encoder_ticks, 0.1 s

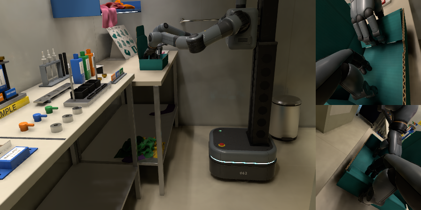R joints 45 33 -25 88 80 -86 -44, 604 -90 841, -1 4 -100, 8 100 4, 49, tips 17 13 124, 26 77 125, 6 81 125, -15 77 121. L joints 56 44 -55 94 68 -58 3, 634 45 820, 0 1 -100, -61 80 1, 42, tips 16 -18 124, 26 -75 125, 6 -76 125, -15 -76 121. Torso joints 546. Base. Camera 262 1885 1187, 17 -93 -33, -98 -17 -5
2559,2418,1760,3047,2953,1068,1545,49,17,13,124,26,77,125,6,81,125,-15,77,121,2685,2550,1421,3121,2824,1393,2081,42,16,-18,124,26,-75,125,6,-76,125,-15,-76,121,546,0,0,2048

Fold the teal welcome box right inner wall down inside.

2558,2412,1755,3035,2952,1074,1537,32,17,28,122,26,73,124,6,78,124,-15,76,121,2686,2541,1409,3104,2826,1386,2074,42,17,-18,124,26,-78,125,6,-76,125,-15,-77,121,545,0,0,2048
